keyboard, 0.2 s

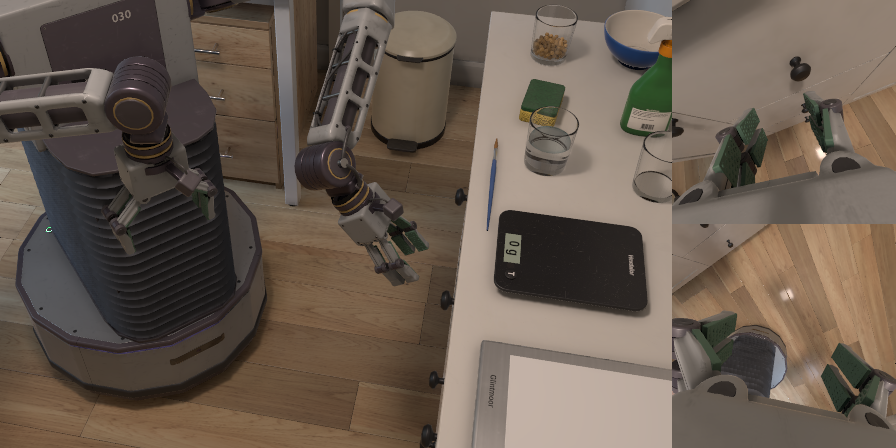R -245 850 832, 0 100 0, -83 0 -55, 112. L 123 1045 942, 60 78 -16, -31 5 -95, 60. Camera 1739, 0 71 70, 100 0 0

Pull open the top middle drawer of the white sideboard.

L> d1 f29 s29 k2 q4 l3
